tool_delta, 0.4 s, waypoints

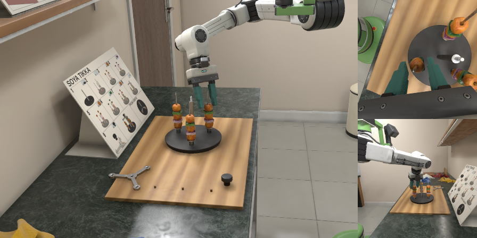R 64 539 1329, 13 92 -37, -94 0 -33, 39. Base. Camera 1494, -2 41 91, 100 6 0

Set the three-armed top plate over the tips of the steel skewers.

R537513432497497506501 B500500500
